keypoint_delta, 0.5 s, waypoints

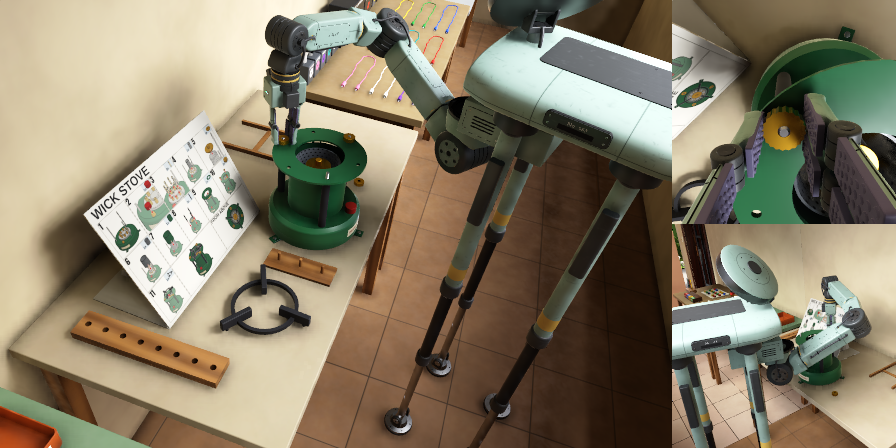R -55 721 1095, 0 100 0, 89 0 45, 27. Base. Camera 959, 7 67 74, 99 -10 0

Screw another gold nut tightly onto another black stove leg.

R500500500523500514477500487 B500500500
